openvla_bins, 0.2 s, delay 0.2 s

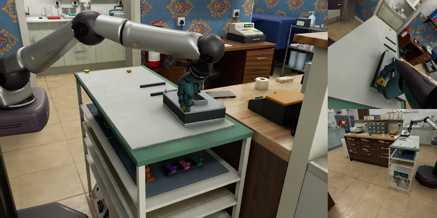R 73 -11 912, -1 92 40, -28 -39 88, 16, tips 15 31 124, 23 61 125, 6 63 125, -10 43 55, -22 42 51. Base. Camera 1294, 2 -92 -40

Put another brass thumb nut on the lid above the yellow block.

128 127 129 127 195 157 1 128 128 128 129 129 129 128 128 128 128 128 128 128 128 128 128 128 128
